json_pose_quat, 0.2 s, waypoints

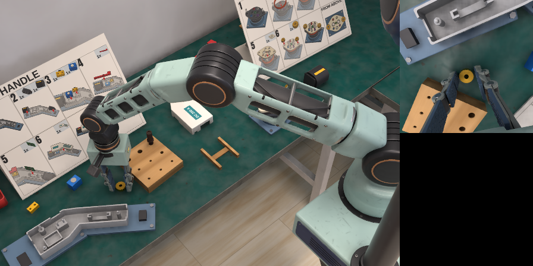R 543 357 26, 0 0 -100, 66 75 0, 35. Base. Camera -213 609 1116, 53 -37 -76, -62 -79 -4
{"arm": {"position": [0.543, 0.357, 0.026], "rotation": [0.001, -0.354, -0.935, 0.001], "gripper": 0.035}, "base": [0.000, 0.000, 0.000]}

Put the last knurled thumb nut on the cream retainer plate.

{"arm": {"gripper": 0.022}}
